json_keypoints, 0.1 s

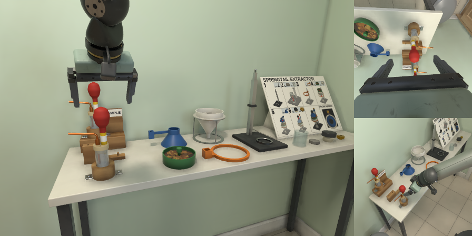R 595 150 236, 56 8 -82, -13 99 0, 110. Base. Camera 80 143 316, 91 -32 -25, -33 -94 1
{"arm": {"points": [527.4, 140.7, 334.5, 603.2, 85.5, 235.4, 586.1, 214.3, 235.7]}, "base": [0.0, 0.0, 0.000]}

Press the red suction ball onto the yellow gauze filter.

{"arm": {"points": [511.9, 136.8, 341.8, 587.3, 81.5, 242.4, 570.2, 210.3, 242.7]}, "base": [0.1, 0.0, 0.000]}
